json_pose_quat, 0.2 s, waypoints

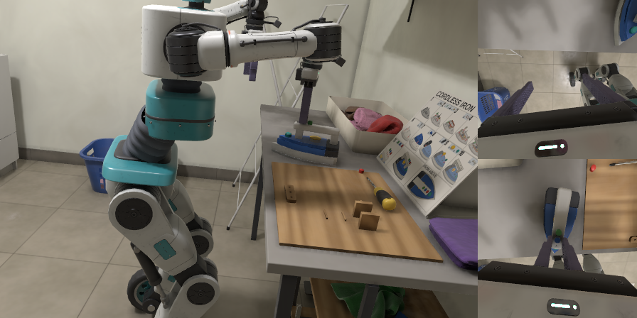R 440 55 130, 0 0 -100, -37 -93 0, 25. L 299 356 212, 0 0 -100, 0 -100 0, 128. Base. Camera 30 -1151 451, 16 92 -36, 99 -13 10
{"right": {"position": [0.440, 0.055, 0.130], "rotation": [0.001, 0.982, -0.189, 0.001], "gripper": 0.025}, "left": {"position": [0.299, 0.356, 0.212], "rotation": [0.000, 1.000, 0.000, 0.000], "gripper": 0.128}, "base": [0.000, 0.000, 0.000]}

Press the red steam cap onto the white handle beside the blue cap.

{"right": {"rotation": [0.002, 0.982, -0.189, 0.000]}, "left": {"position": [0.299, 0.356, 0.211]}}
